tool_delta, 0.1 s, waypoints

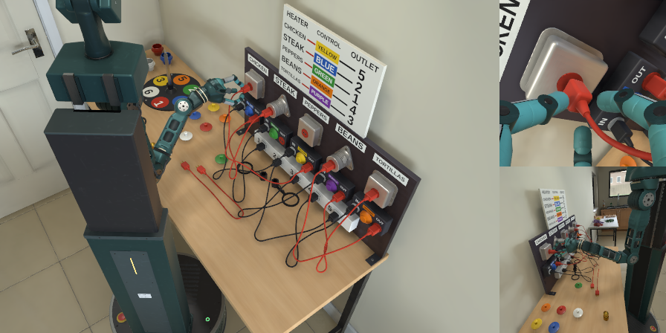R -32 999 1324, 75 39 53, -32 92 -22, 32, tips 0 -24 152, 21 12 152, -22 13 152. Base. Camera 1308, 1 73 68, 100 -1 0

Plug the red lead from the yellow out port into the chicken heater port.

R500499499500500500485t500509501i492495501m508496501 B500500500
